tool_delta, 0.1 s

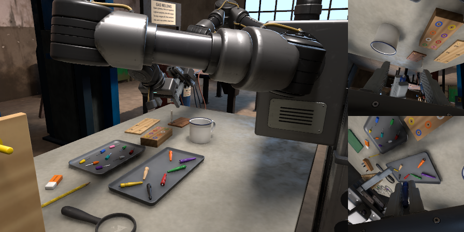R 1 211 928, -29 71 -64, 62 65 44, 11. L -18 225 888, 31 68 66, -91 2 41, 59. Base. Camera 397, 0 29 96, 100 0 0

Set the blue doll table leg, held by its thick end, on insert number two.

R519505493494503503497 L517511488500501481536 B500500500
